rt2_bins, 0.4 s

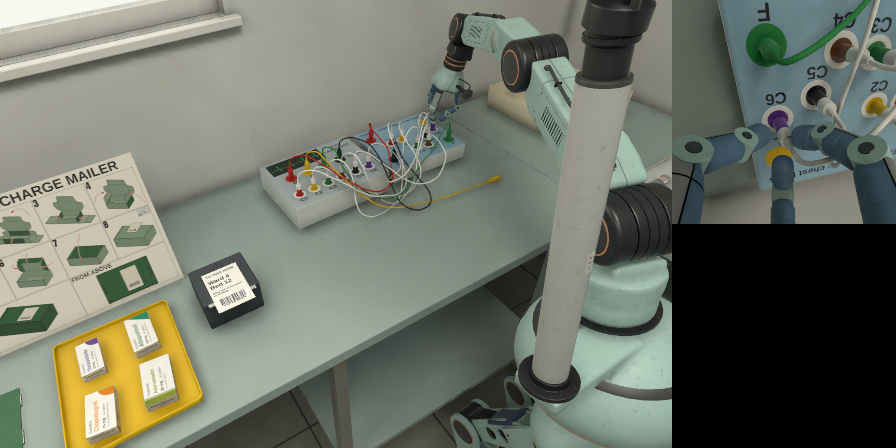R 660 -194 101, 13 20 -97, 57 78 24, 19, tips 0 -20 146, 15 7 145, -14 7 145. Base. Camera -297 667 785, 67 -35 -65, -51 -86 -6

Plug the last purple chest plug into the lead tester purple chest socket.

0 128 128 131 113 138 127 212 128 128 128 129 129 129 127 129 129 128 128 128
